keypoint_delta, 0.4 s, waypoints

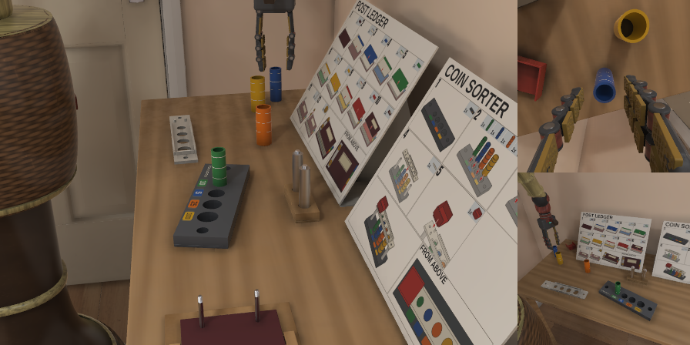R 29 444 1557, 0 100 0, -99 0 12, 50. Base. Camera 1302, -1 43 90, 100 3 0

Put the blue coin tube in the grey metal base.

R501540499486501502514500498 B500500500
